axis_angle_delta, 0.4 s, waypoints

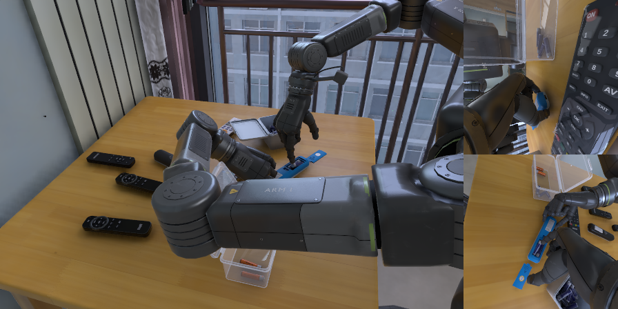R 437 -72 58, -16 -27 -95, 9 95 -29, 55, tips 15 -2 124, 15 93 126, 7 43 74, -10 40 66, -22 39 59. L 449 57 12, -7 -65 -76, 99 -12 1, 20, tips 14 -22 124, 14 -71 125, 7 -45 62, -10 -43 56, -22 -42 51. Base. Camera 51 587 573, 57 -59 -58, -74 -67 -5

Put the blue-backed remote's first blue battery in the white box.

right position: 0.0 0.7 -0.1; rotation: -0.95 0.29 0.08 1.3; gripper: 3.7; thumb: 0.0 0.0 0.0; index: 0.1 -1.7 0.0; middle: 0.0 0.0 0.0; ring: 0.0 0.0 0.0; little: 0.0 0.0 0.0
left position: 0.0 0.4 -0.4; rotation: 0.89 0.46 0.07 0.8; gripper: 0.6; thumb: 0.9 -4.1 -1.8; index: 0.8 3.9 -1.7; middle: 0.0 0.0 0.0; ring: -0.1 0.0 0.1; little: 0.0 0.0 0.0
base: 0.0 0.0 0.0
